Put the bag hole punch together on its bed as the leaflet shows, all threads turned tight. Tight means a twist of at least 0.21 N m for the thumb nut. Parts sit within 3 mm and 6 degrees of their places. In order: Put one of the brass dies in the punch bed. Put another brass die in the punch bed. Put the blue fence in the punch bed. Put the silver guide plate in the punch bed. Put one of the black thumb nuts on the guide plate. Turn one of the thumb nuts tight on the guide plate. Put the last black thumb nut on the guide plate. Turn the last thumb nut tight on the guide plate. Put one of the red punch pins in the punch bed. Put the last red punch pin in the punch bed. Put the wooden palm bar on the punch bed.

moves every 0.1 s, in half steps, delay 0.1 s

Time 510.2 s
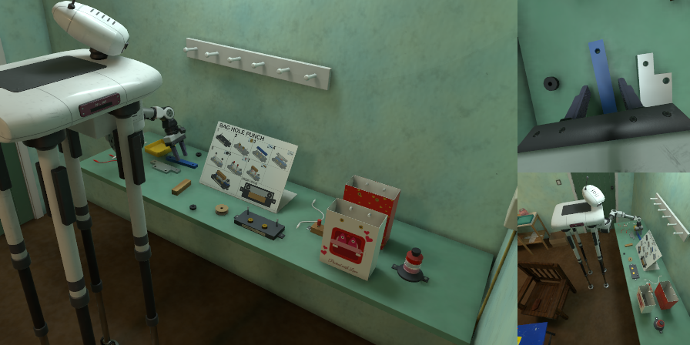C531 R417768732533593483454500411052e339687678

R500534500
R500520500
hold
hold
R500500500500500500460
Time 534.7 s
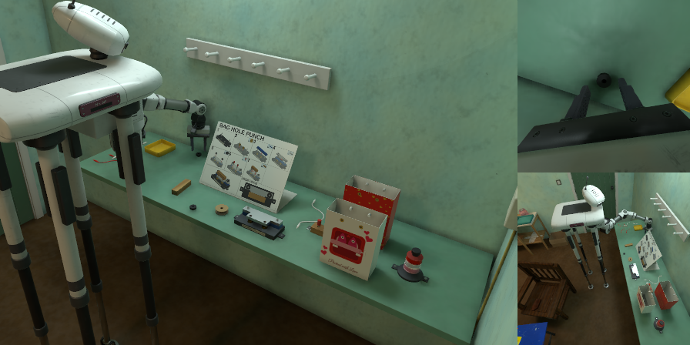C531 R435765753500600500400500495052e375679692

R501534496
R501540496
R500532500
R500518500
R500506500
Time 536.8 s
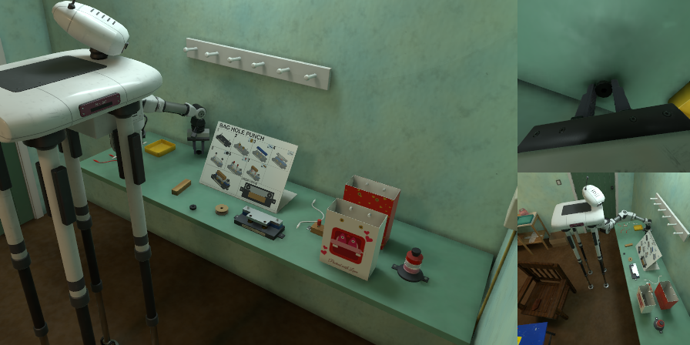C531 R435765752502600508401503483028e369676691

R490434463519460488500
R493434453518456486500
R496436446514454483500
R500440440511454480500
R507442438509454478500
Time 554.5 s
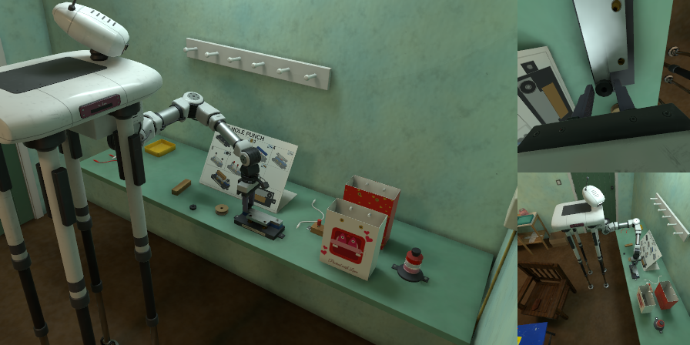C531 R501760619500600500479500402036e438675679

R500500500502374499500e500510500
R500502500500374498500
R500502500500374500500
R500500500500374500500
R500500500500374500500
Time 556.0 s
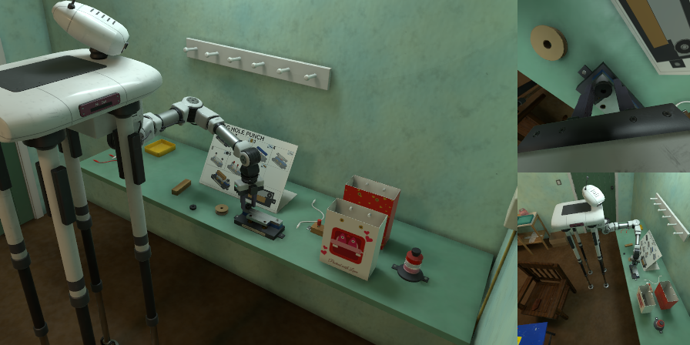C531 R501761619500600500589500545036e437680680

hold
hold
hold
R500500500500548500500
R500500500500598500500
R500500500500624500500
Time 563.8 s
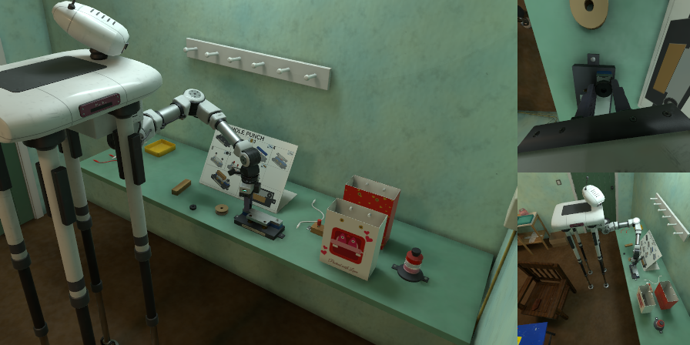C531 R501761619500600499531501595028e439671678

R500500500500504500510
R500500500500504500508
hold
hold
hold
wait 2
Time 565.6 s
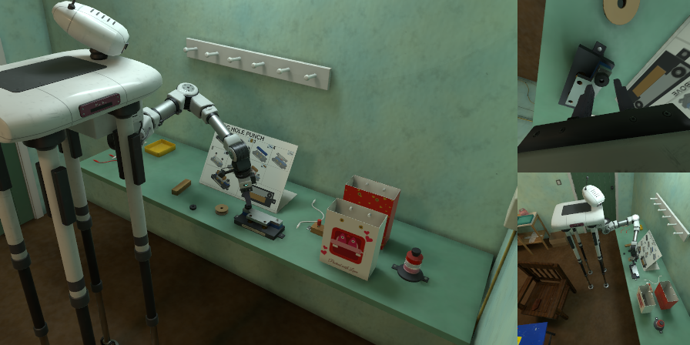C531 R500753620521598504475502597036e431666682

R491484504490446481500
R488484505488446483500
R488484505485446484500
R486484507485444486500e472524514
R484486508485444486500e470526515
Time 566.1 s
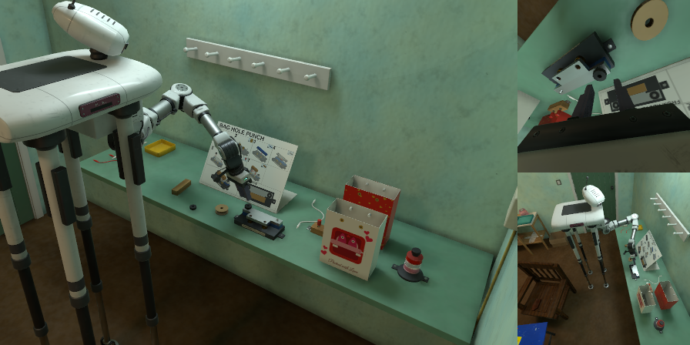C531 R497748621533594507431519570036e424669686

R482488506482446488500e468530515
R482488508482446490500
R479490509480446491516
R477490509480446491500
R475492510479446493500
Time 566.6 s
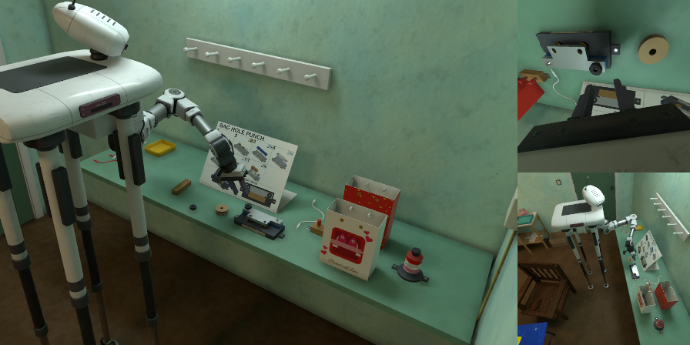C531 R491745623538592508410535525042e415677689

R475492510479446495500
R473496510478446497500
R469498511478446499500
R467498511479446501500
R464500512479446503500
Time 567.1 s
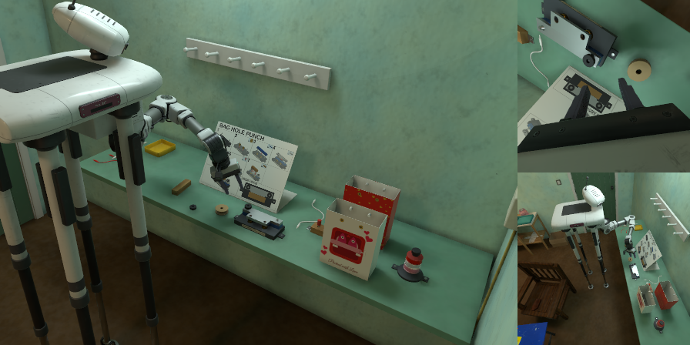C531 R484744626535593508410536474052e406684691

R462502512478446505500e465534502
R460504511480446508500e465536502
R460506513482446508500
R456510512483446510500
R454512512483446512500
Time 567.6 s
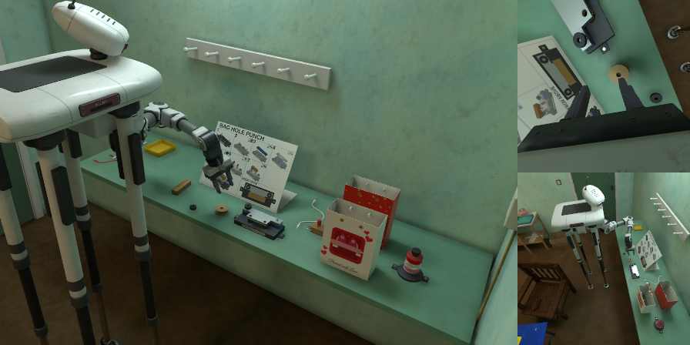C531 R474745629526596506429524433052e397692692

R450514511484446515500
R448518512484446517500
R446522512486446517500
R442526511487446520500
R440532508491448520500e463530491
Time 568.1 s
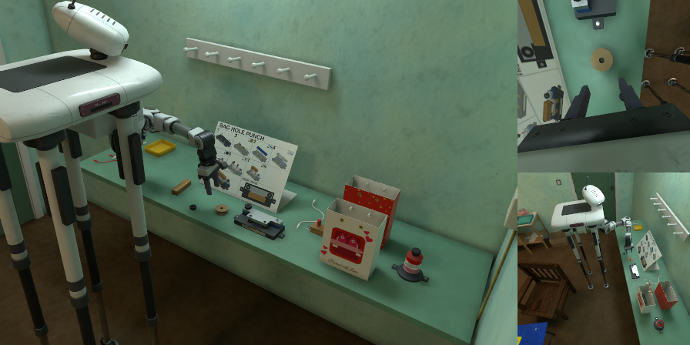C531 R461750632510599502467505406052e387698691

R439536506493448521500
R441538505493452519500
R448540504494456517500
R459540500497464514500
R469536499498472510500
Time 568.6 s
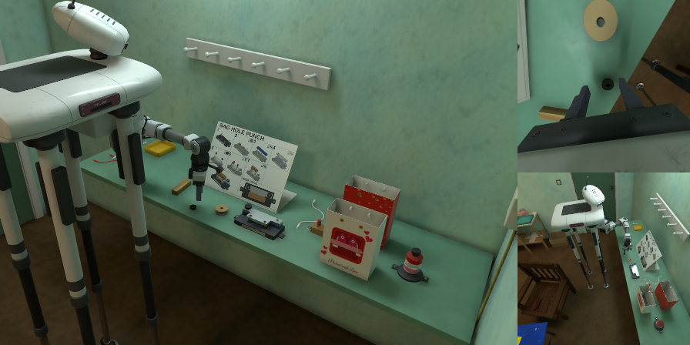C531 R446761633494600497510497401052e377705688

R482530498499482506500
R492524500499490504500
R500514500
R502506500500498500500
hold
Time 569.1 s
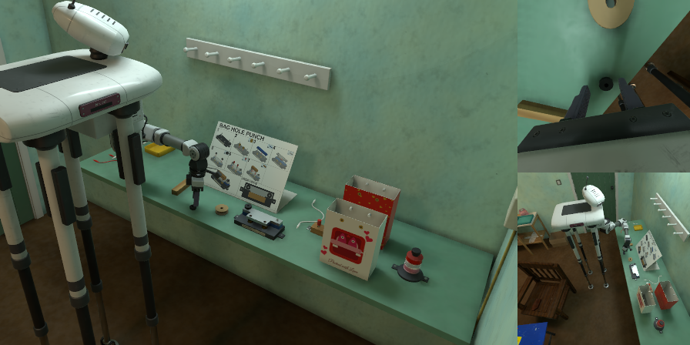C531 R445765633492600496517497401052e375708687

hold
hold
R495506497503500495492
R491514494506500491500
R489524493507500489500
R491530494505500489500e474514490
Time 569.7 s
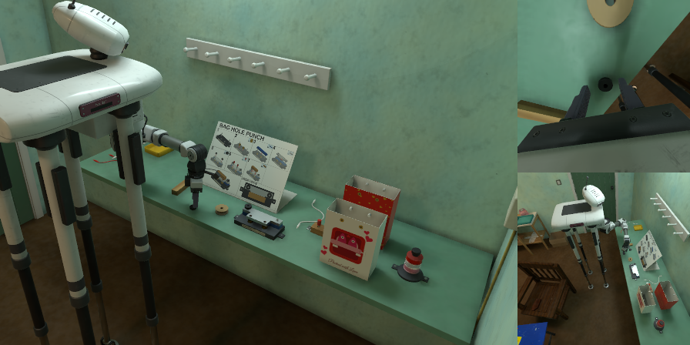C531 R444768633497600499517499401044e372708686

R495528497e480516489
R498522500
R500512500
hold
hold
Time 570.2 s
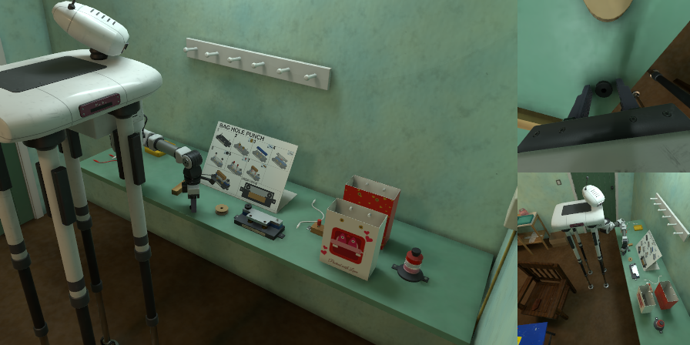C531 R443773632500600500517500401044e369711685

R500500500500500500460
R500500500500500500460
R500500500500500500460
hold
hold
R500500500500500500466
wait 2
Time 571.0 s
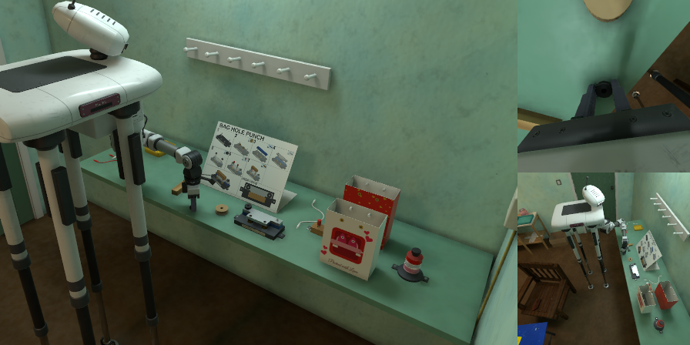C531 R443773632500600500517500401028e369710685

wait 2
R504488499500496500500
R511474498498492501500
R529460492496482501500
R548456487496470499500
R569452477497460495500
R585452471498452491500e597502509
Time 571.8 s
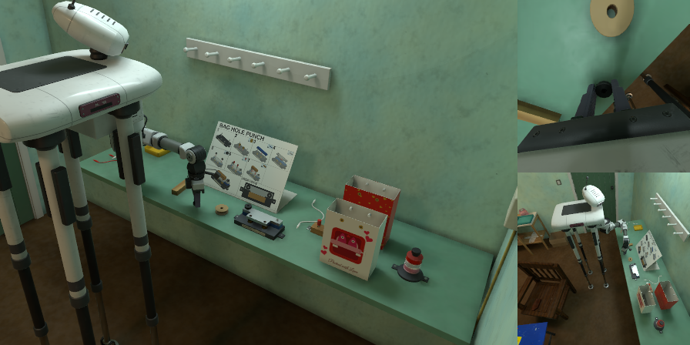C531 R452763629501600497536497407028e379714685

R594454467498450489500e607494507
R599456464498448489500e611496500
R599462462496448489500e610484495
R601466462497448487500e607478491
R603470463497448487500
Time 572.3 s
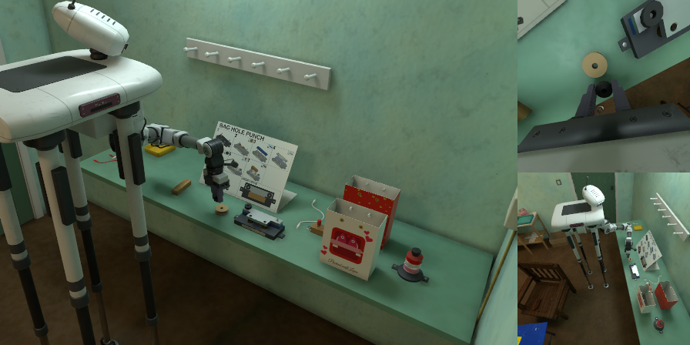C531 R477752620511599498573490433028e408710685

R604474461496446489500
R602480461496446491500
R602484459494448492500
R604490461493448494500
R604496461492448498500
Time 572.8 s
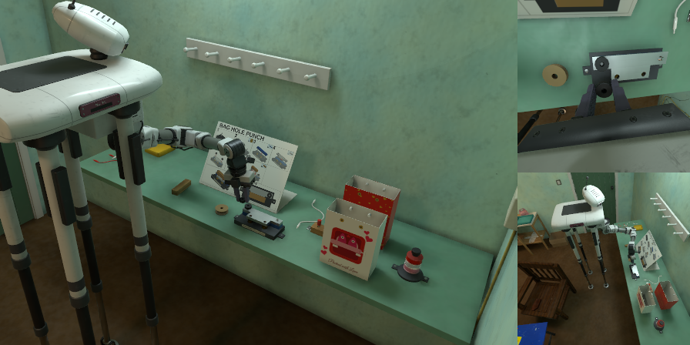C531 R503747610518598500595482473028e433711674

R601504462493448503500
R597510463495450505500
R585518471496454509500
R569524477495460513500
R546528486496470518500
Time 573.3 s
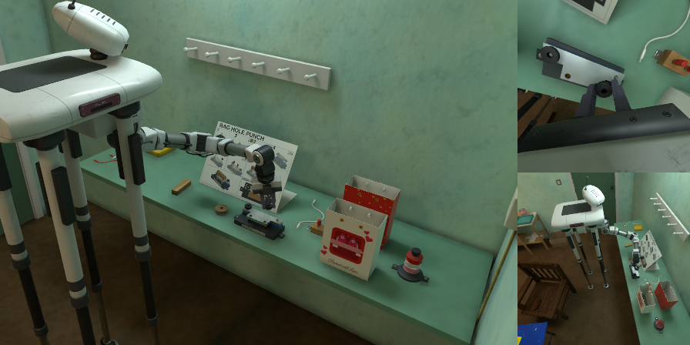C531 R526750601510599501598490516028e453710658

R529528492498478518500
R513526497499486514500
R504522499
R500512500500498502500
R500506502
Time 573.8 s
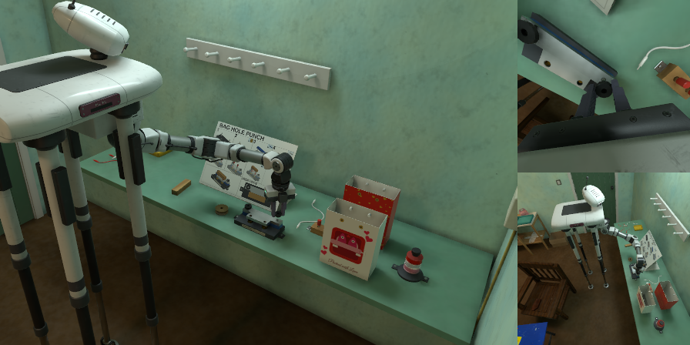C531 R530756599500600500596500527028e457710652

hold
hold
hold
R500502500
R500504502
R499508506
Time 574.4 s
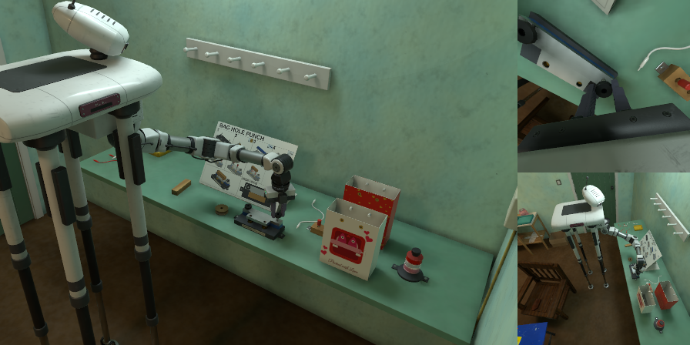C531 R530756600500600500596500527028e457711652

R499510506
R500512502
R500512500
R500510500
R500510500
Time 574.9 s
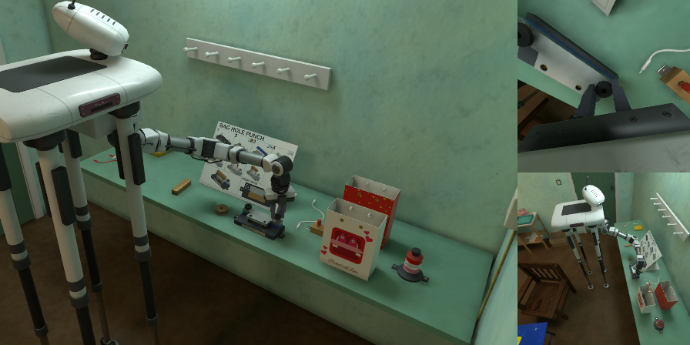C531 R530759600500600500596500527028e457712653

R500510500
R500512502
hold
R500500500
hold
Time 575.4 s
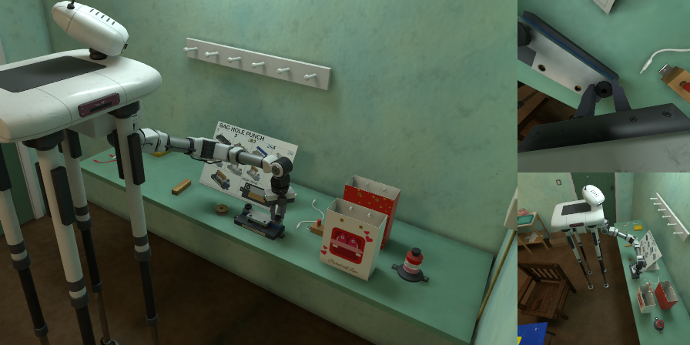C531 R530760600500600500596500527028e456712653

hold
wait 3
R500502502
R500506502
R499512504500502502500
hold
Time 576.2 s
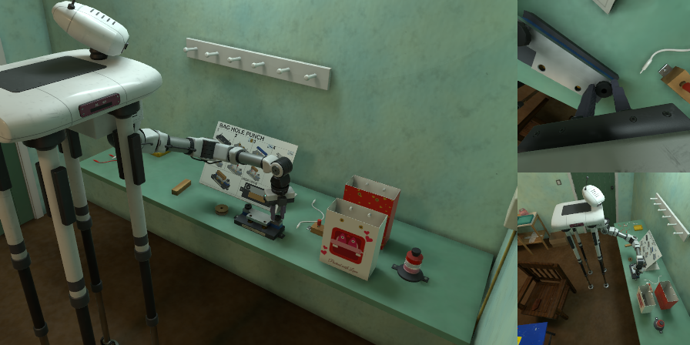C531 R530760600500600500596500526028e456712653

R500502500500500500500
hold
hold
hold
hold
hold
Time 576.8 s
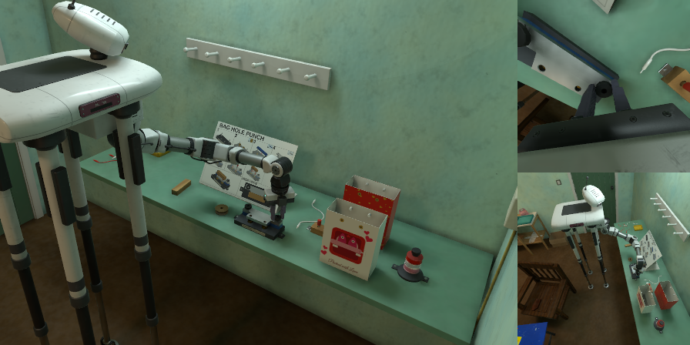C531 R530760600500600500596500526028e456712653

R500502502500544500500
R500502502500592502500
R500502502501616502500
R500502502500618500500
R498502501500620502500
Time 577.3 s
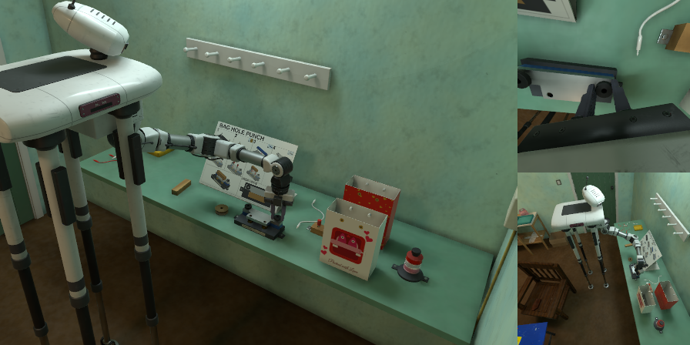C531 R530760600501600500590499457028e457707655

R497502503501620502500
R497502503501620502500e503482505
R495502503501620502500
R495502505501618502500
R495502505501618502500
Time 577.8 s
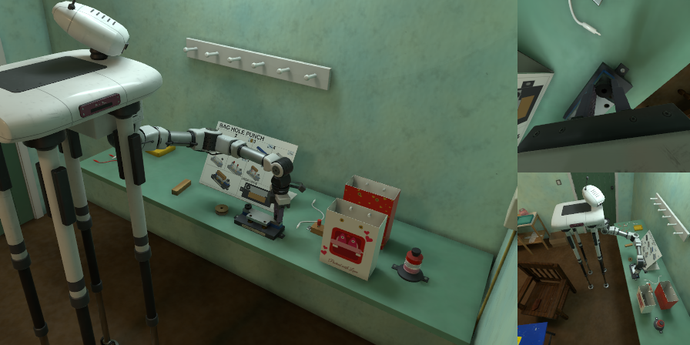C531 R530760600501600499508499400028e458702656

R494502507501620502500
R494502507501620502500
R494502507501620502500e501484504
R496502509501618502500e499490504
R496502509502618500500
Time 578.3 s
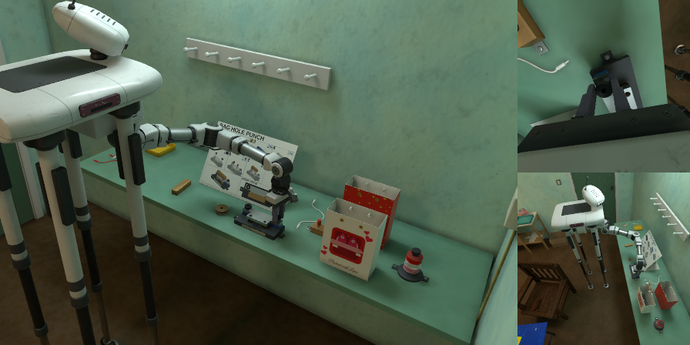C531 R530760599500600499412500452028e459697656

R496502509502618500500
R497502512502620500500
R497502512504620501500
R499502512504618501500
R499502512502618500500e499490504
